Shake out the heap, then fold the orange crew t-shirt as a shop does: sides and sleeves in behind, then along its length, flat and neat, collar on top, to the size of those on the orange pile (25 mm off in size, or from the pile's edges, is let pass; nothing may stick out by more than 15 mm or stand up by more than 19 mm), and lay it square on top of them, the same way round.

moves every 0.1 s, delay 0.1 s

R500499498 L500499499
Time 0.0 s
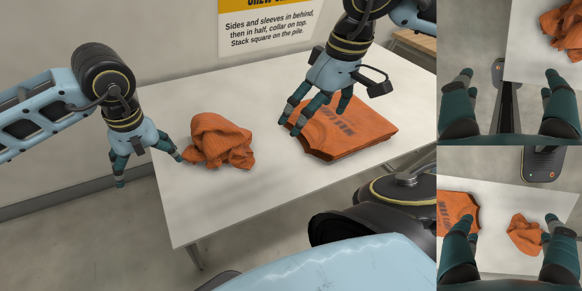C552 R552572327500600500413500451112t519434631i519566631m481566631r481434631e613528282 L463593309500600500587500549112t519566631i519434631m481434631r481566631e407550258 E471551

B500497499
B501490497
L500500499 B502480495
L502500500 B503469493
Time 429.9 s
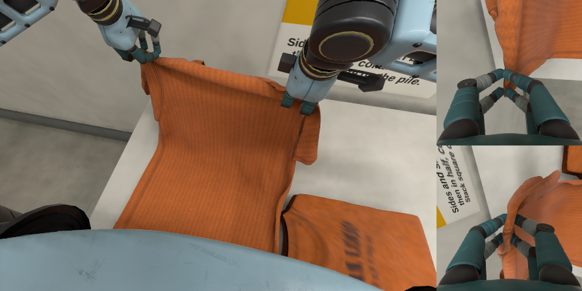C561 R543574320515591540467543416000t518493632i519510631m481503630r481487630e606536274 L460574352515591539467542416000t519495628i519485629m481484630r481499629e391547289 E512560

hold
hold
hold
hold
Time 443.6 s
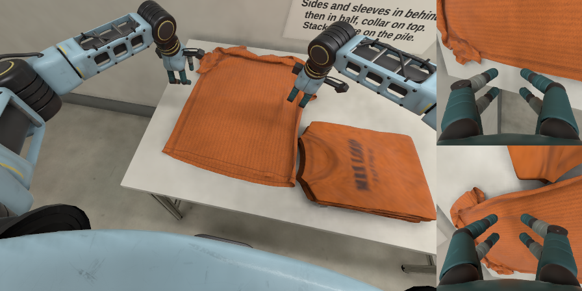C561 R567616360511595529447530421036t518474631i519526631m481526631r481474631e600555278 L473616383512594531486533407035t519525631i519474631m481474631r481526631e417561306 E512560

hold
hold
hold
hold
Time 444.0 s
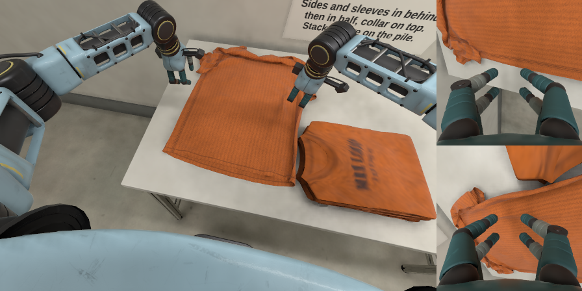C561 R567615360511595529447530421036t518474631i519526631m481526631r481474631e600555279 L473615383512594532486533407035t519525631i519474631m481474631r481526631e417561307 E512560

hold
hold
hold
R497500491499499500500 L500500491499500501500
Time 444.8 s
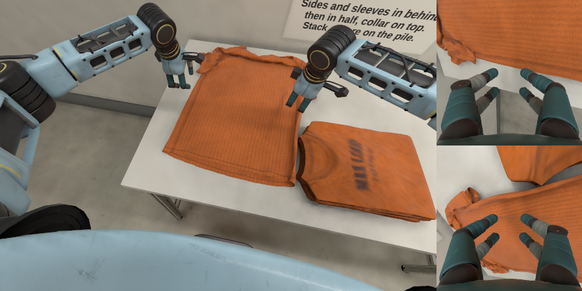C561 R564616354510596527449528419036t518474631i519526631m481526631r481474631e603555277 L473616377511595529484530406035t519525631i519474631m481474631r481526631e414561306 E512560

R483506457492493502500 L497509455492503504500
R483509459492493502500 L497512456491503504500
R484511460492493502500 L498514458491503504500
R485512462492493502500 L498516460491503505500
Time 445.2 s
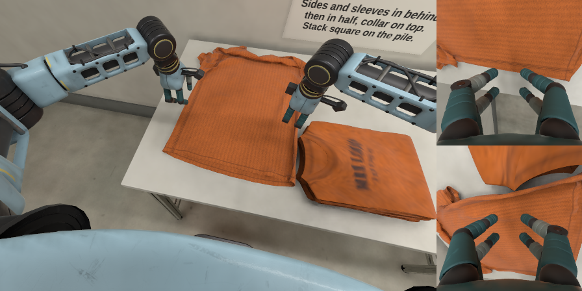C561 R559618341506598520455520413036t518474631i519526631m481526631r481474631e607556274 L472619362508598521480522404035t519525631i519474631m481474631r481526631e409562303 E512560

R487513464492493502500e504503495 L498517462492503505500e496502497
R487514466492493502500 L498518464492503504500
R487516468492494502500 L498519466492503504500
R488520469493494502500 L498522467493502503500
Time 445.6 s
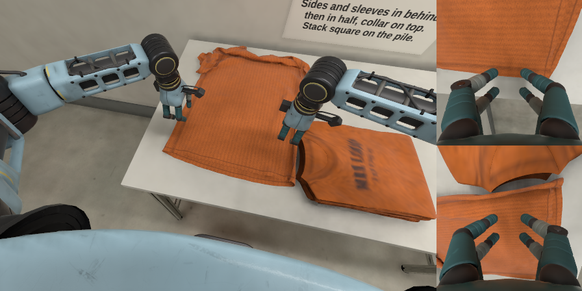C561 R554622329503599512462512408036t518474631i519526631m481526631r481474631e609558272 L472625350503599512476512404035t519525631i519474631m481474631r481526631e407563301 E512560

R489526470493494501500 L497525468493502502500
R490532472494494501500 L498529471494502502500
R491537475494494501500 L498532475494503501500
R493539482495495501500 L498535482495502501500
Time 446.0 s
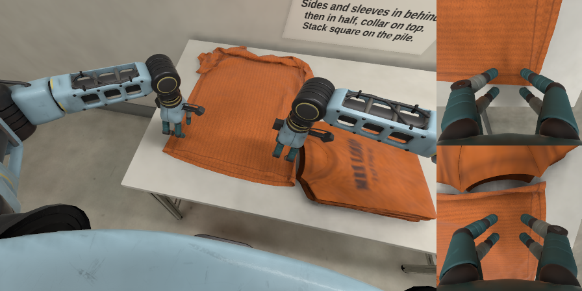C561 R550631320501600504468504405036t518474631i519526631m481526631r481474631e609561271 L471633340501600504473504404035t519525631i519474631m481474631r481526631e405566299 E512560

R496539488496497501500 L499535488
R498535493 L499530493498501500500
R499528496 L500524496
R500517498 L500514498
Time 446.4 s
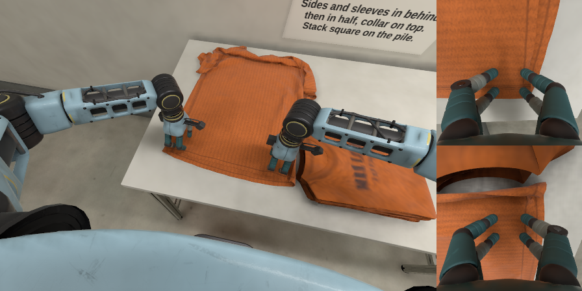C561 R549644316500600500471500404036t518474631i519526631m481526631r481474631e607567271 L471645336500600500471500404035t519525631i519474631m481474631r481526631e406570298 E512560

L500506498500500500500
L500501499
hold
hold
hold
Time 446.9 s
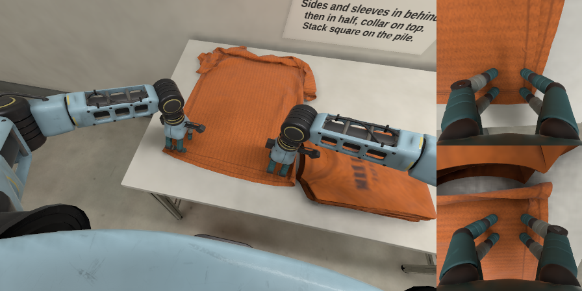C561 R549647316500600500471500404036t518474631i519526631m481526631r481474631e606569271 L471647336500600500471500404035t519525631i519474631m481474631r481526631e407572298 E512560

hold
hold
L500499500
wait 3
L500500499
R500500499 L500501499
hold
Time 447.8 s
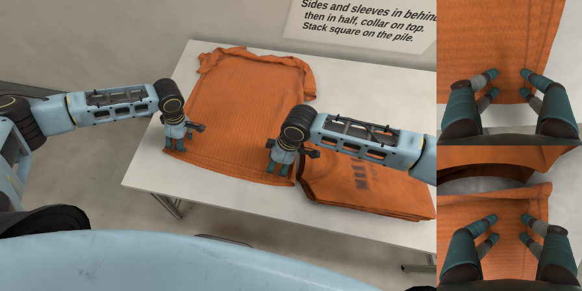C561 R549647316500600500471500404036t518474631i519526631m481526631r481474631e606569271 L471647336500600500471500404035t519525631i519474631m481474631r481526631e407572298 E512560

R500501499 L500502499
L500502499
R499501498 L499503498
R498501496 L498503497
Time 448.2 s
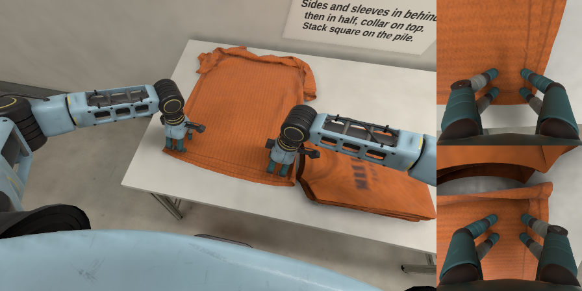C561 R549648316500600500471500404036t518474631i519526631m481526631r481474631e606569271 L471648336500600500471500404035t519525631i519474631m481474631r481526631e407572298 E512560

R496501494 L496503495
R493501492 L494502494t500501500
R491501490t501501500 L491502491m500501500r500500501
R489501488 L489502490i500500501
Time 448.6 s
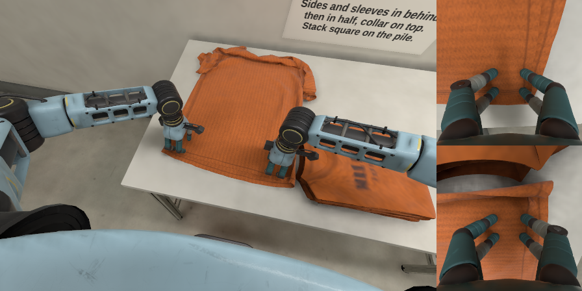C561 R547648314500600500471500404035t518474631i519526631m481525631r481474631e606569271 L469648335500600500471500404034t519525631i519474631m481474631r481525631e406572297 E512560

R488501486m500500501 L488502488
R487501485r500500501 L488502488
R487501484m500501501 L487502487i500501500
R487501484i500500501 L487502487t500501501
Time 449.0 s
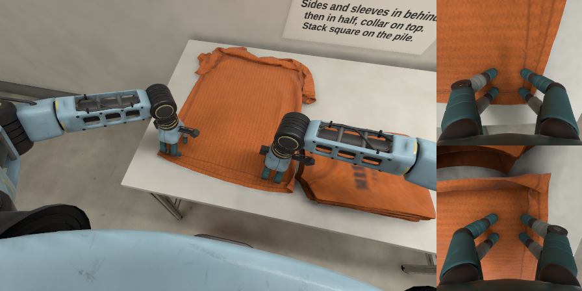C561 R544648310500600500471500404035t519474631i519525631m481524631r481474631e605570271 L466648332500600500471501404035t519525631i519473632m481474631r481524631e403571295 E512560

R487501485t499501500r500501500 L487502487i500502500r500502501
R487501485 L487502487m500502500
R487501485r500502500 L487502487t500502500r500503500
R487501485i500501500m500502500 L487502487r500503500
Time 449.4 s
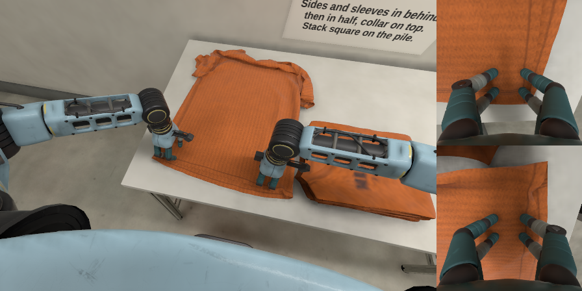C561 R539648305500600500471500404033t518475631i519525631m481525631r481474631e605571271 L462648328500600500471500404034t519525631i519475631m481474631r481524631e399570292 E512560

R488501486i500502500 L488502489
R490501487m500502500 L490502490
R492501490t500499499m500502500 L492502492
R494501492r500501499 L494502493i500501499
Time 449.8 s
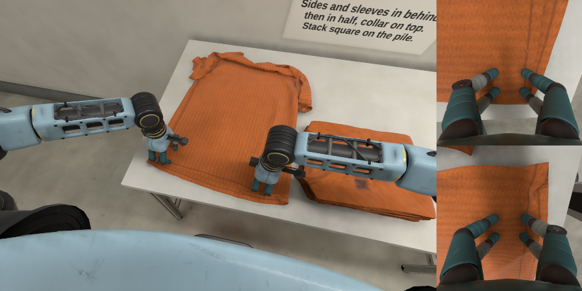C561 R536648301500600500471500404034t518475631i519525631m481526631r481475631e604572272 L459648325500600500471500404035t519526631i519475631m481475631r481526631e396568289 E512560

Rt500499500
Li500500499
Lt501500500m500500499
Lt501500500m500500499
Lt500500501i500499500m500499500
Lt499500500m500500501
